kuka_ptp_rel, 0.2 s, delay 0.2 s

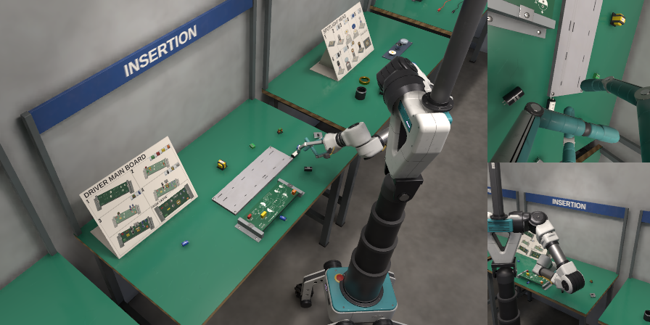R joints -53 27 -15 137 -41 -64 102, 264 -353 146, 59 -39 -71, 30 -71 64, 55, tips 0 53 154, 21 12 200, -21 12 200. Torso joints 525. Base. Camera 579 1031 1513, -3 -70 -71, -100 4 0

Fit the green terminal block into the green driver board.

PTP_REL {A1 0.58, A2 3.34, A3 8.24, A4 -1.28, A5 16.46, A6 3.39, A7 5.68}
GRIP(55.3)
SET_base({forward -0.1, left 0.4, turn_left 0.00})
